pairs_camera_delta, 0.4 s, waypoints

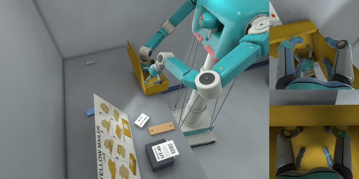R 88 -111 1256, 6 66 75, 90 29 -33, 79, tips 0 -46 123, 46 0 123, 0 46 123, -47 0 123. L 93 -74 1056, -35 43 83, -53 64 -55, 79, tips 0 46 123, 46 0 123, 0 -46 123, -47 0 123. Base. Camera 891, -6 -66 -75

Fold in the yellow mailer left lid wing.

R: position x=+2 y=+8 z=+10 rotation rx=-0.8 ry=+0.1 rz=+0.1 thumb thumb_x=+0 thumb_y=+0 thumb_z=+0 index index_x=-10 index_y=+0 index_z=+1 middle middle_x=+0 middle_y=+0 middle_z=+0 ring ring_x=-2 ring_y=+0 ring_z=+1 | L: position x=+59 y=+23 z=-14 rotation rx=+5.3 ry=-0.6 rz=+0.9 grip=+1 thumb thumb_x=+0 thumb_y=+0 thumb_z=+0 index index_x=+0 index_y=+0 index_z=+0 middle middle_x=+0 middle_y=+0 middle_z=+0 ring ring_x=-3 ring_y=+0 ring_z=+1 | base forward=+0 left=+0 turn_left=+0.0
